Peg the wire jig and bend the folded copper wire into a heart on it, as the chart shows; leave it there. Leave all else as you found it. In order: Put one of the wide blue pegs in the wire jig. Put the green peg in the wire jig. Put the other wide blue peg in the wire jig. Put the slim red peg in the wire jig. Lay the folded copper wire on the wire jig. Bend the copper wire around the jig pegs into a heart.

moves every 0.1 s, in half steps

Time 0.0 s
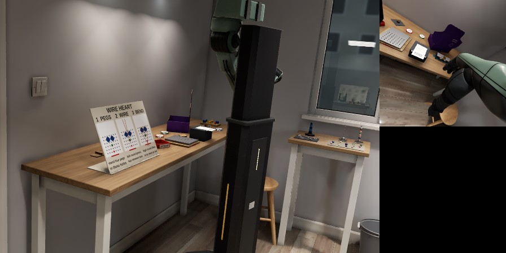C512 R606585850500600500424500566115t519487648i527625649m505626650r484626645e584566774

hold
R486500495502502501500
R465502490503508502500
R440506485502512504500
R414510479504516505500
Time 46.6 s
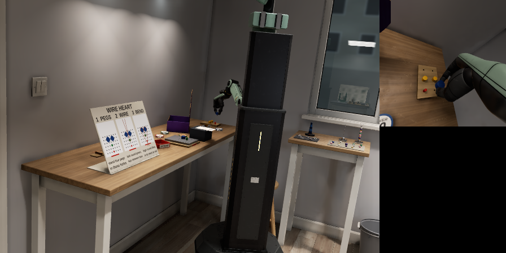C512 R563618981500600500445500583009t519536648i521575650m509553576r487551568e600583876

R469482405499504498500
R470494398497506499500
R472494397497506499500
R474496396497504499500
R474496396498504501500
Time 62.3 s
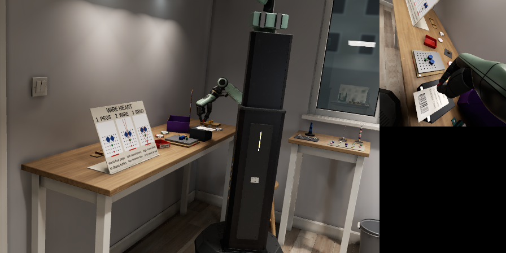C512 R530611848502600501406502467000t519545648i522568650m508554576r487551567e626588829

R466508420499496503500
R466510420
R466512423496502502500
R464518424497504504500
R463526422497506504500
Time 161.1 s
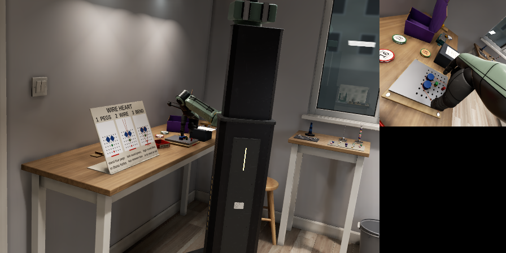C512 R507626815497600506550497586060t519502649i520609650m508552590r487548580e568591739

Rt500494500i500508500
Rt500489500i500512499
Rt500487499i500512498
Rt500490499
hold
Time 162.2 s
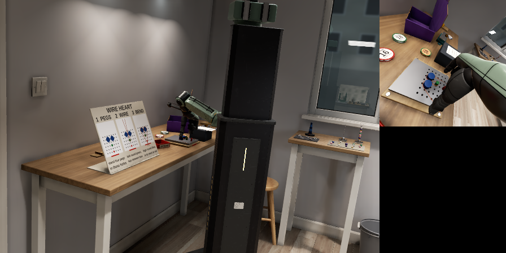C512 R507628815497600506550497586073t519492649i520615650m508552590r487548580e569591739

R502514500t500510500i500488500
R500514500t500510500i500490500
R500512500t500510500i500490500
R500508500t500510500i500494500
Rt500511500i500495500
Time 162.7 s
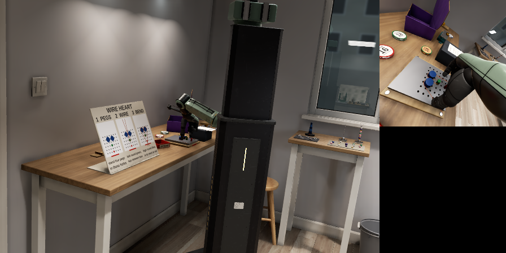C512 R507631815497600506550497586050t519508649i520600650m508552590r487548580e569591739

Rt500510500i500495500
Rt500501500i500495500m500500499r500500499
Rt501506500i501488500m500500497r500500497
Rt500500499i500499500m501500500r499500500
R500500500498500502500t500501500i499500500m500500501r500500501
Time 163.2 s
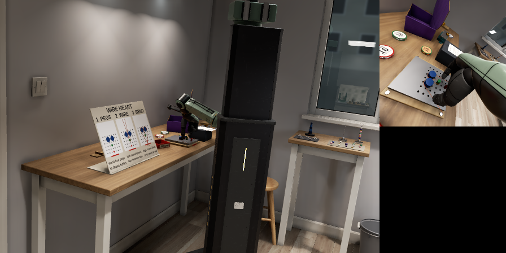C512 R507631815497600506550497586037t520516649i520591650m508552588r487548578e569591739

R500504500t499501500i499505500
R500508500498502502500t500502500
R500510500t500502500
R498510500
R500510500
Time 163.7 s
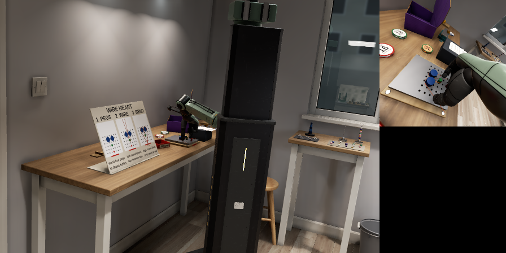C512 R507634815495600504551499586038t519516649i519595650m508552590r487548580e570591739

R500508500
R500508500
R500506500
R500504500
R500504500
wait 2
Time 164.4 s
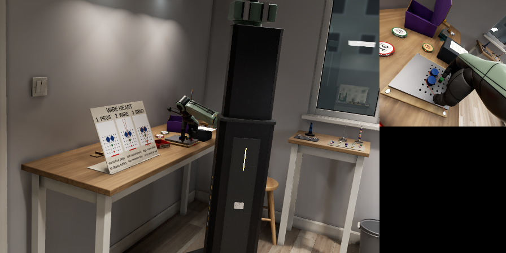C512 R507635815495600504551499586038t519517649i519595650m508552590r487548580e570591739

R500504500498498500500i500499500
Rt501506500i501494500m500500499r500500499
R500504502t501512499i502488499m500500496r500500496
R500504502500498500500t501516498i502483498
R500504502t501515498i502484498m500500496r500500496
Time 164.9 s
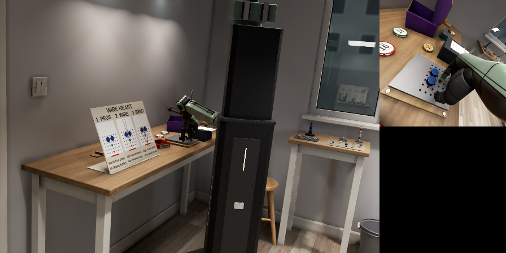C512 R507635815494600503550500587024t520526648i521586649m508552586r487548577e570591739

R500502504500498500500t501513498i501488498m500500496r500500497
Rt500507499i500493499m500500496r500500497
Rt500502500i500496500m500500496r500500497
Rt500498501i500499500m500500496r500501497
Rt500497501r500501497
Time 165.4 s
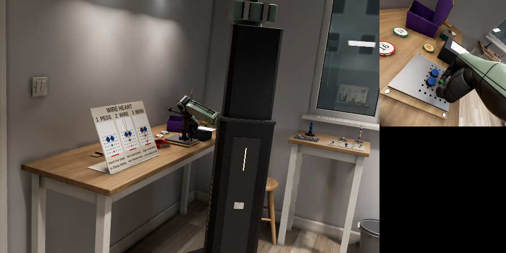C512 R507635816494600503549500587011t520536647i521579649m508552580r487549572e570591738

Ri500500501m500501499r500501498
Rt500498501r500501500
Rt499495501i499502501m500500503r500500502
R498502496498502500500m500498505r500499506
Rt499492500i499507500m500500509r500499507
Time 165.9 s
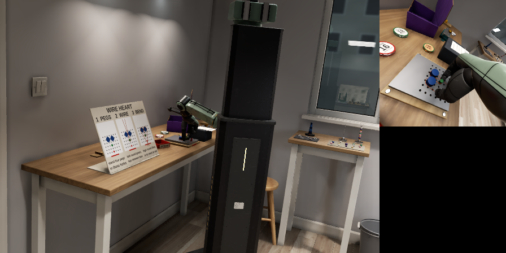C512 R506635815494600503550500587016t520531648i520581650m508552581r487549573e570591739

R500502498500502500500t500498500i500502500m500500507r500499507
R502502498t500496500i499505500m500501505
Rt500495500i499508500m500500503
Rt500491500i499513500
R502502500t500490501i499516500
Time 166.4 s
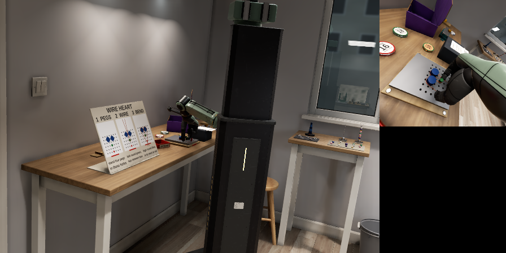C512 R506635815494600503550500586027t519523648i520587649m508552590r487548580e570591739

Ri499516500
Ri499516500
Rt500498500i500505500
Ri500496501
Ri500493501
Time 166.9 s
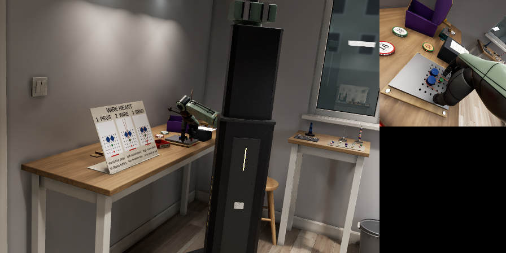C512 R507635815494600503551500586042t519517649i519603650m508552590r487548580e570591738

Ri500499500
R500500500t500506499i501495500m500500499r500500499
R500492500t501512499i502490500m500499496r500500496
R500484500t501513499i502488500
R500480500t500495501i500499500m500501501r500500501
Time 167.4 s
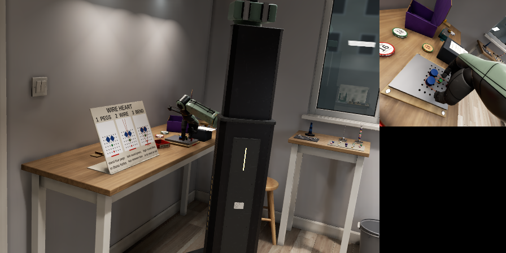C512 R507633815494600503550500586027t520526648i520592650m508551587r487548576e570591739

R500482500t499494501i499500500m500501503
R500488502500498500500i499502500
R498496504500496498500t500500499
R498500504502496498500t500506499i500495499m500500499
R498500502502496500500t500504500i500497500m499500500
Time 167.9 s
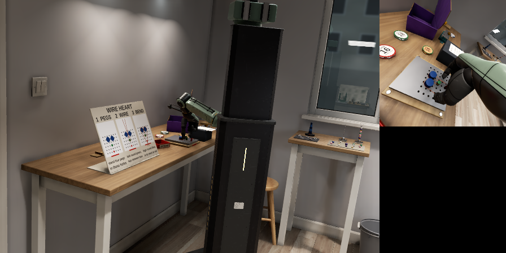C512 R507631815495600503549500587033t519521649i520593650m508552590r487548579e569591739

R500500502502494500500t500500501i500499500m499500500
R500500502502494500500t500503500i500497500m500500499r500500499
R498500502500494500500t500501500i500498500m500500501r500500501
R498502502500494500500t500505500i500495500
Rt500501500i500499500m500500501r500500501
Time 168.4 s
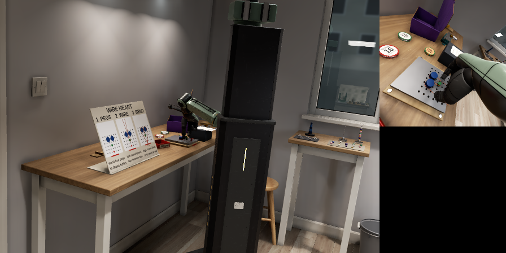C512 R506631816495600504544498590026t519525649i520588650m508552589r487548580e570591738

R500504500t500505499i500495499m500500499r500500499
R500504500t500501500i500498500m500501500r499500500
R500506500t500502500r500500499
R500510500t500498500i499502500r500500501
R500514500t500501500i500499500
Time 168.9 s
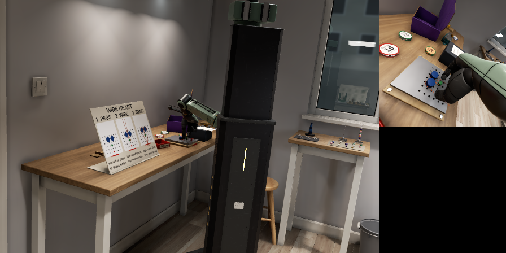C512 R506632816495600504543498590022t519528649i520586650m508553589r486548579e571591738

R500512500t500499500
R502510500i500498500
R502508500
R500506500
R500506500
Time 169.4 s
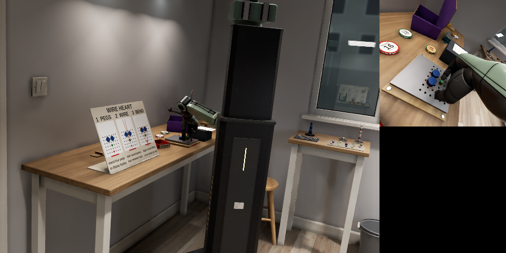C512 R506635816495600504543498590022t519528648i520585650m508553589r487548580e571591738

hold
hold
R500506502
R502506504
R503506506
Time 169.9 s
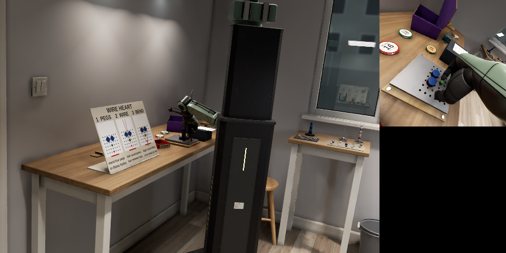C512 R506635817495600504543499590023t519526648i520585650m508553589r487548580e571591738

R503506508
R505506508
R505506508t501503500
Rt501505500
R502508504t501504500
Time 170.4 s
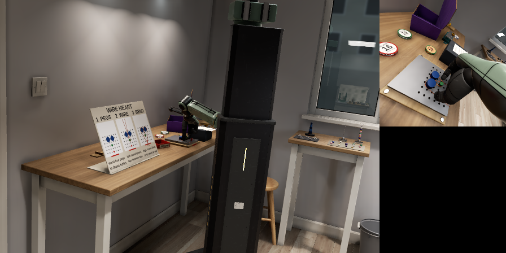C512 R507635818494600504543499590026t519524649i520585650m508553589r487548580e571591738

Rt500507500i500496500
Rt500510499i500492500
Rt500514499i501489500
Rt500514499i501490500
R502508502t500502500i500495500
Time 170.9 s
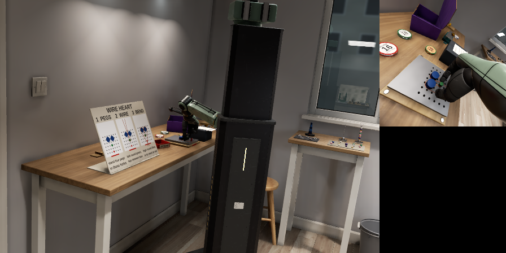C512 R507635818494600504543499590013t519532649i521575650m508553589r487548580e571591738

Rt500501500i500499500
Rt501505499i501495499m500500499r500500498
Rt501510498i501491498m500500496r500500496
Rt501512497i501490497
Rm500500496r500500496
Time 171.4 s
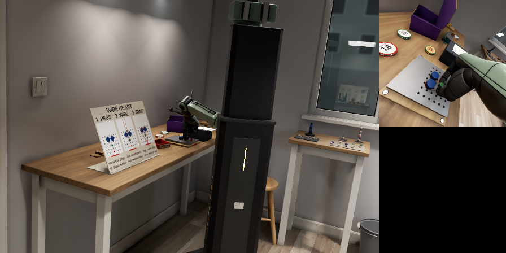C512 R507635818495600504543499590002t520539647i522569649m508553586r487548577e571591738

Rt500507499i501493498m500500496r500500497
Rr500500497
Rm500500496r500500497
R500504500i501493498r500500497
Rt500503499i501496499m500499500r500501500
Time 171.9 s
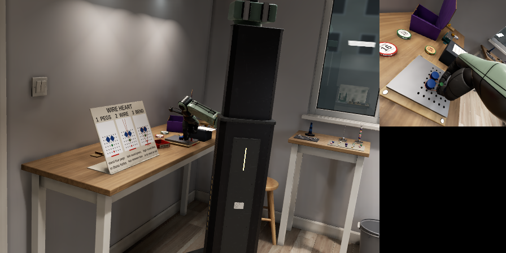C512 R507635818495600504543498590001t520540648i522569649m508553581r487548572e571591738

R500502500t500499500i500502500m500498504r500500505
R500500500t500494501i499509501m500501505r500499507
R500498500t499497501i499506501m500501505r500499506
R500496500t499494501i498509501m500501504
R500492500t499497501i499503500
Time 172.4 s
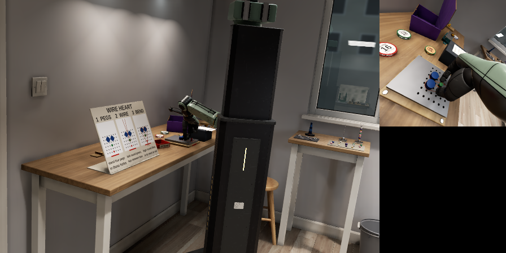C512 R507635818495600504543498590011t519535649i520577651m508553588r487548579e571591738

R500488500t500495500i499504500m500500502
R500484500t500495500i499504500
R500480500
R500480500m500499501
R500488500
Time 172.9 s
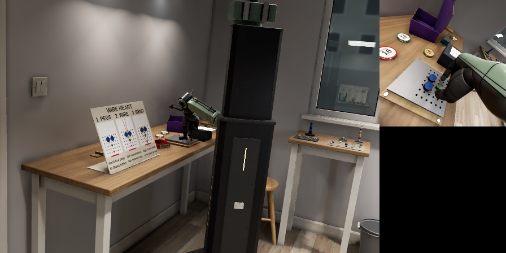C512 R507630818495600504543498590018t519530649i520582651m508553590r487548579e570591738

hold
hold
R501498490496500502500
R502494480492500505500t501497500i500504500
R504494476491500507500t501493500i500507500
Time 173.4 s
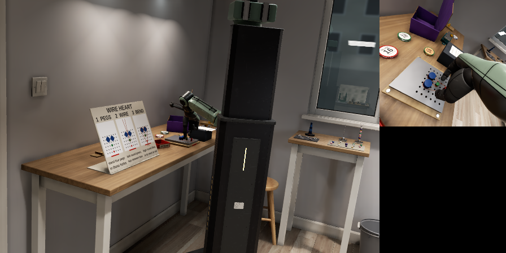C512 R507629815493600501543502590020t519529649i520584651m508552590r487548579e571591738

R506494475491500507500t500490500i499510500
R506494475491500507500t500489500i500511500
R504494476491500507500t500489500i500511500
R502496476491500507500t500489500i500511500
R504496476491500507500t500488500i500511500
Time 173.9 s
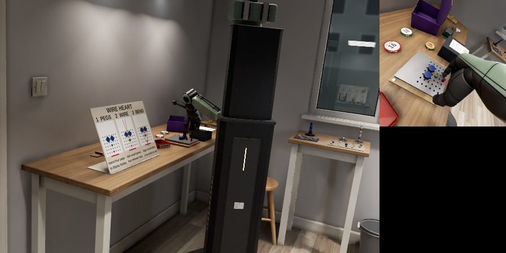C512 R508628808486599492543513589045t519512649i520600651m508552590r487548579e574590735

R504494476491500507500t500488500i500511499
R504494476491500507500t500492500
R504494476490500505500
R504494476490500505500
R504496476491500507500
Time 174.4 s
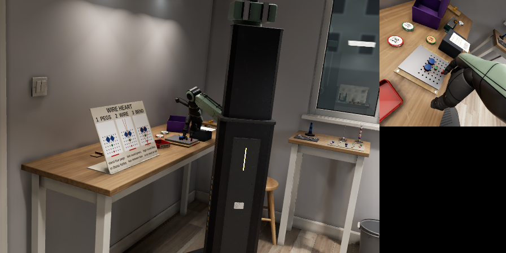C512 R509626801481597485542522588059t519503649i520609650m508552590r487548579e577590733

R504500478491500507500
R504508480493502507500
R504518482494502505500
R501524490496500502500
R500524496
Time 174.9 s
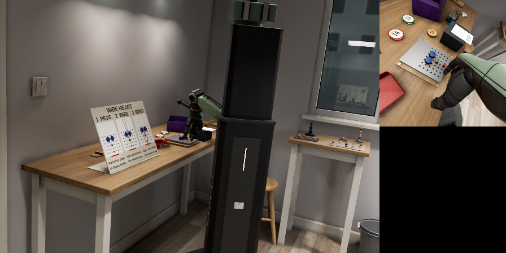C512 R510630796476595479541530586059t519502649i520610650m508552590r487548579e581589730

R500518500
R502512504
R510506519
R517504533
R517502537
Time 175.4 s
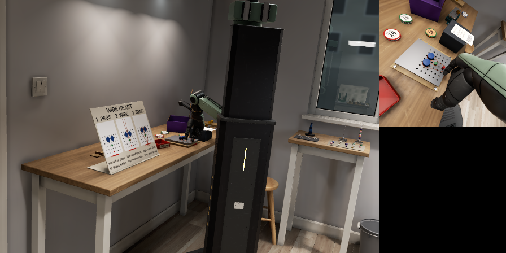C512 R512632801476595479541530586058t519502649i520607650m508552590r487548579e580589729

R515502533i499504500
R510502519i499505500
R502502502i499506500
R485502467i499508500
R473500440i499507499
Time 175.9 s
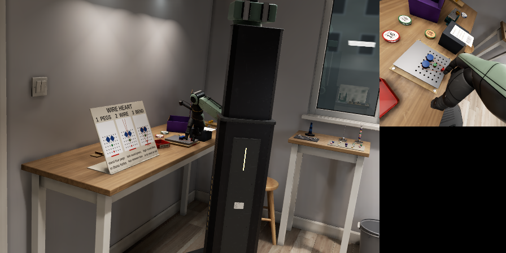C512 R511631799476595480542529586061t519502649i519613650m508552590r487548579e580589729

R480492454
R493482485
R503476508i500498500
R508476517i500497501
R507486513
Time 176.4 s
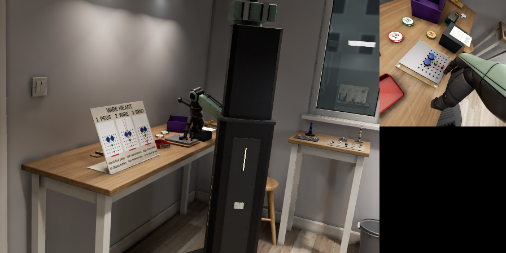C512 R510627797476595479541530586060t519502649i519612650m508552590r487548579e580590730

hold
R500498500
hold
R500500502
R507500515
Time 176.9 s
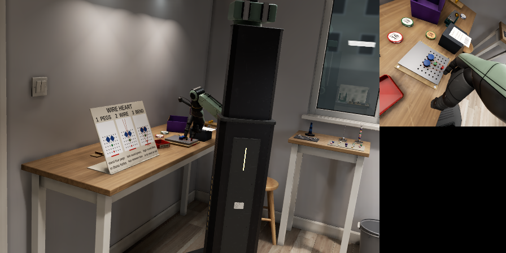C512 R511626798476595479541530586060t519502649i519610650m508552590r487548579e580590730

R515500529
R515502533
R513506529
R510512517
R505516506
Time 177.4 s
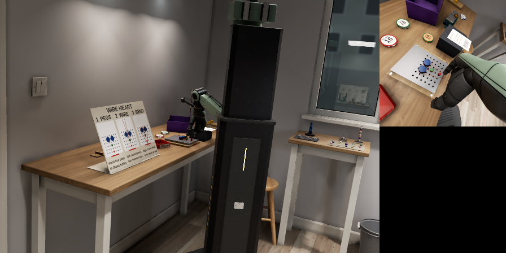C512 R514628805476595479541530586060t519502649i519610650m508552590r487548579e577590731

R502518502
R500518500
R500514500
R498510498
R495506488
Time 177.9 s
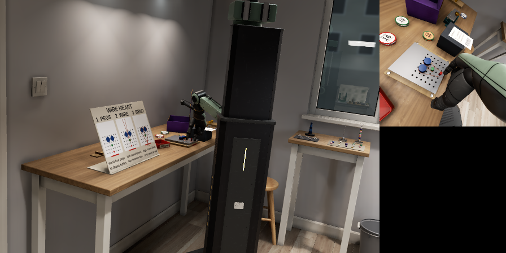C512 R514631805476595479541529586060t519502649i518611650m508552590r487548579e578590730

R490506477i501499500
R487506471i501498500
R485504471i501497500
R490504481i501497500
R500504496i500496500
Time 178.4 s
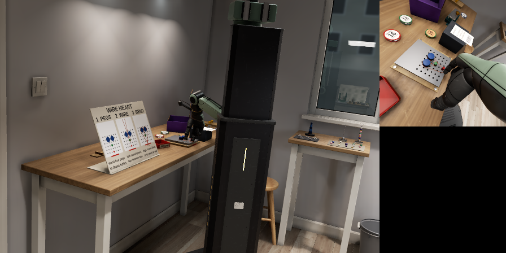C512 R511631800476595480542528586061t519502649i520613650m508552590r487548579e581589729

R510502517i500494500
R517500535
R515492529i500498500
R505482514
R498474502i500502500
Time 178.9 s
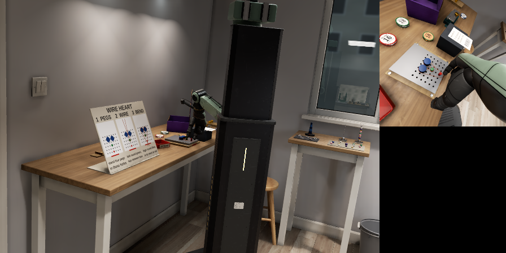C512 R514630805476595479541530586058t519502649i520607650m508552590r487548579e578590730

R492470497
R479476494
R465486495i500501500
R464494497
R470498497
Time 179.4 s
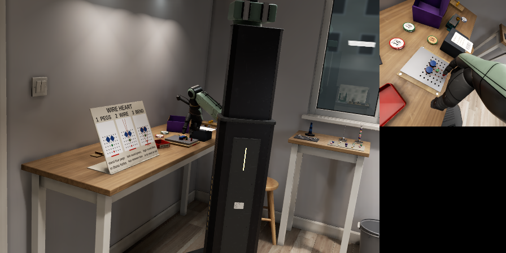C512 R507624804476595479542529586059t519503649i520609650m508552590r487548579e574590734

R482500498
hold
hold
hold
R489500509
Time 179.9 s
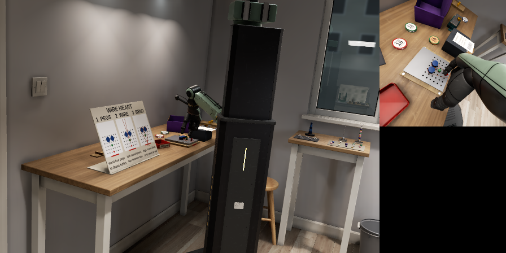C512 R505625804476595479541530586059t519503649i520609650m508552590r487548579e573590736

R479502516
R479506516
R487510509
R494508505
R500508500
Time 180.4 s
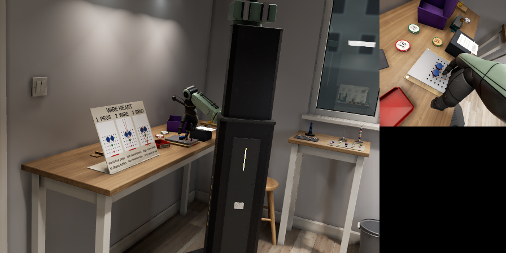C512 R501626807476595479541530586059t519503649i520609650m508552590r487548579e569591739

R504506500
R504506500
hold
R504504500
Ri499502500
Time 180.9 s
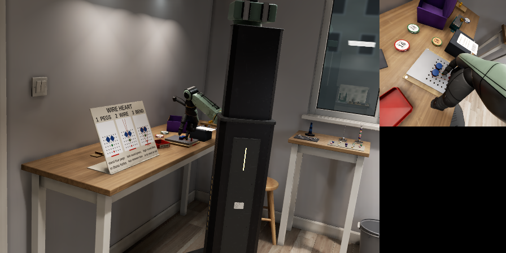C512 R502627807476595480541529586058t519503649i520608650m508552590r487548579e570591738

hold
R500498500i499503500
R498490498i499503500
R490486495
R483486493i500499500
